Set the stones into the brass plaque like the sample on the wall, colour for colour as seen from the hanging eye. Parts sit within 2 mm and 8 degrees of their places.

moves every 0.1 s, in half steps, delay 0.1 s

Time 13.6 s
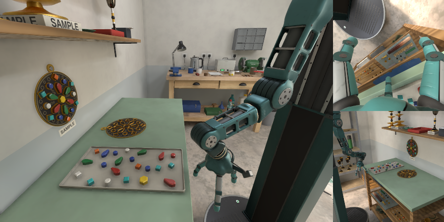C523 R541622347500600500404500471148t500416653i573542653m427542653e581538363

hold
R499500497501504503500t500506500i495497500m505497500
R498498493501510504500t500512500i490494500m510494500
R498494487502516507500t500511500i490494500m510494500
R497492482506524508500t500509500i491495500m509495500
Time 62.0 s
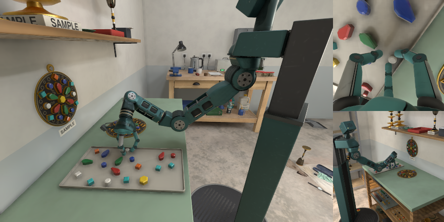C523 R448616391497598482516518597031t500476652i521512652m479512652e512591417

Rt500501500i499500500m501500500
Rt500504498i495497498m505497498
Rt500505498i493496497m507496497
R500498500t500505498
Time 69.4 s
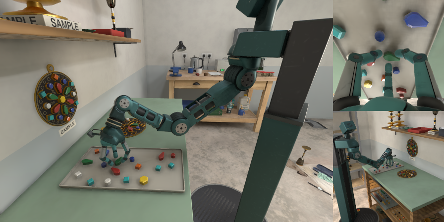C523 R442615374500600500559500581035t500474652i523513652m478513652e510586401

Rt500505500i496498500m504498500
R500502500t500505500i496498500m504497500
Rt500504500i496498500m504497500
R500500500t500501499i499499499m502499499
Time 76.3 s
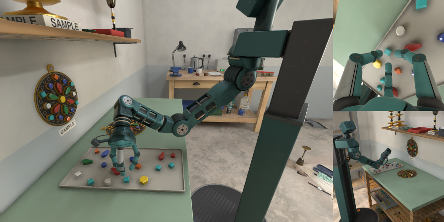C523 R457608352503596471492529595033t500475653i521512653m479512653e512588400

R502508494
hold
R499502502
hold
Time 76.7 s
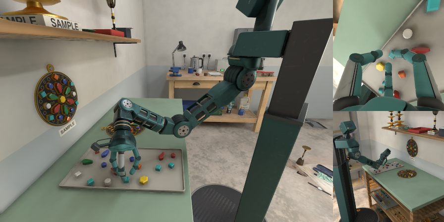C523 R458609350504595469490531595033t500475653i521512653m479512653e512588399

hold
R501506496499498502500
R502514494
R503520492500496500500
R500522494
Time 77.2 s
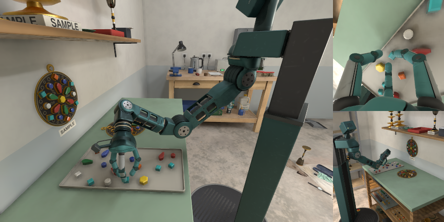C523 R458611349503595469489531594033t500475653i521512653m479512653e513589399

R501520498
R500516500t500503500i497498500m503498500
R500510500t500505500i495497500m505497500
Rt500505500
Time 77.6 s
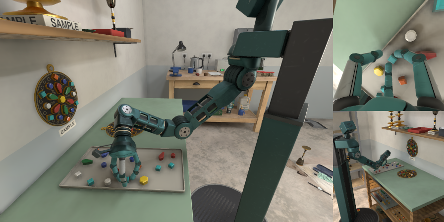C523 R458615349504595469488531594032t500476653i521512653m479512653e513590398

R500502500i498499500m502499500
Rt500504499i495497498m505497498
Rt500505497i493496496m508496496
hold
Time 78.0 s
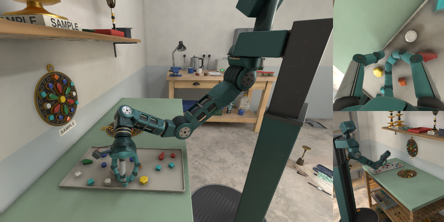C523 R458616348504595469488531594022t500481652i517510653m483510653e514590398

Rt500504499i493496497m507496497
R500498500t500502500m507496497
R501486503
R499474508502502501500
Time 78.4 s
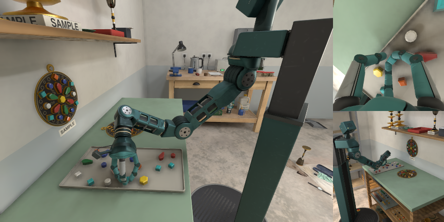C523 R458616349504595469488531594017t500486650i516509652m484509652e514590398

R498468525502506501500
R496472545500512500500
R490478575498522499500
R488484599500528500500
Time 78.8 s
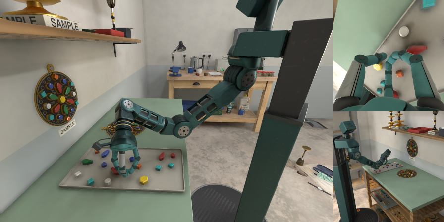C523 R458610354502595470492531595017t500487650i516509652m484509652e513590401

R486490618500532500500
R486496626500536500500
R485500628500538500500
R485502628500536500500
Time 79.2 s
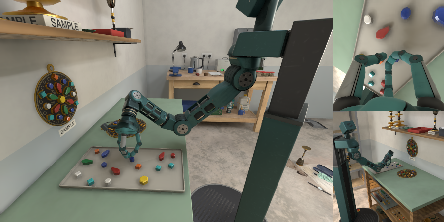C523 R454608378495595469515531594017t500487650i516509652m484509652e515594413

R482500629501536498500
R484500630503538499500
R484500630502538501500
R485502628502536501500
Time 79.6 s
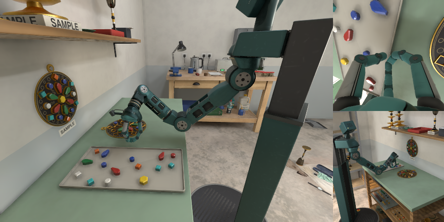C523 R451608406487595472540531586017t500487650i516509652m484509652e518596427

R482500629502536501500
R483500627500536500500
R485500628500538500500
R485500628502538501500
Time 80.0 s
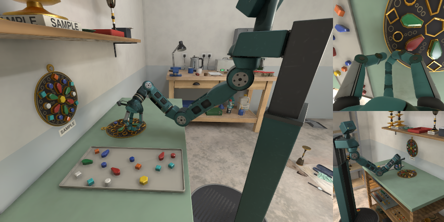C523 R447608433480595476562531572017t500487650i516509652m484509652e521595439

R483500627502536501500
R484500625502536501500
R486500613502534501500
R489502597502528501500
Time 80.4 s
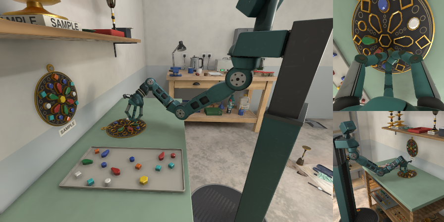C523 R443608461474595483579531553017t500487650i516509652m484509652e522590450

R491506571502520501500
R493508546500514500500
R497510522
R500512506
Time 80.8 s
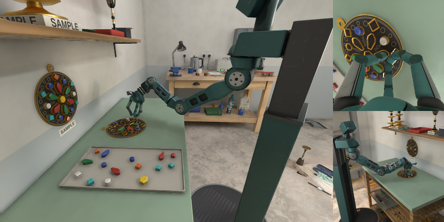C523 R441609477472595487587531539017t500487650i516509652m484509652e522586456

R500510500502502501500
R501506498
hold
hold
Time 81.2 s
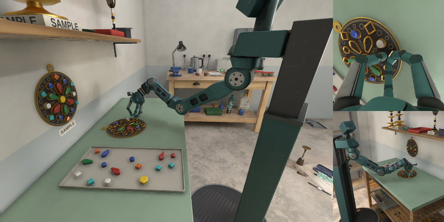C523 R441611478472595488587531538017t500487650i516509652m484509652e522587456

hold
R498506499
R498514499
R501518498
R500518500
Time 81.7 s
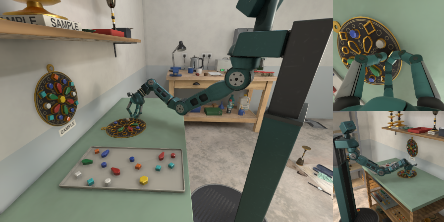C523 R441613478472595488587531538017t500487650i516509652m484509652e523587455

R500514500
R500508500
R500504500t500497500i496498498m504498498
Rt500493502i501501500m498501500
